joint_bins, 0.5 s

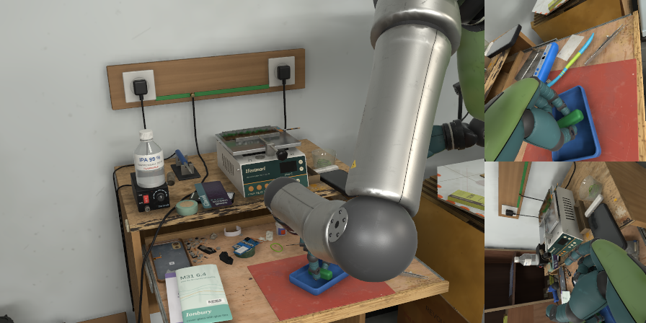R joints 16 32 -63 114 28 -13 121, 369 103 919, -10 99 12, 84 15 -52, 47, tips 15 4 124, 15 89 125, 6 43 74, -10 40 66, -22 39 59. L joints -40 26 11 115 60 -56 -62, 238 288 704, 0 0 -100, -64 77 0, 7, tips 15 -31 124, 16 -62 125, 7 -45 63, -10 -41 56, -22 -41 51. Camera -588 626 1265, 92 -21 -34, -24 -97 -4

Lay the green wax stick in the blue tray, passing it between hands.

128 128 128 128 128 128 128 125 128 128 128 128 128 128 128 128 128 128 128 128 128 128 128 119 136 140 156 129 115 149 50 128 133 128 127 122 128 128 128 134 128 128 133 127 128 132
